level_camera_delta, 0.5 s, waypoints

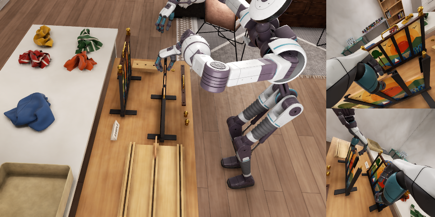R 51 1017 1893, -11 99 -13, -65 -17 -74, 41, tips 21 27 153, 30 88 155, 6 88 154. L 57 1102 1571, -6 100 1, 100 6 2, 21, tips 21 -37 153, 30 -79 155, 6 -79 155. Base. Camera 1453, 3 67 74, 100 -4 0

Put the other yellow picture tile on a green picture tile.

R500500500500500500501t500500500i500500500m500500501 L497446439500501500502t500501500i500500500m500499500 B500500500
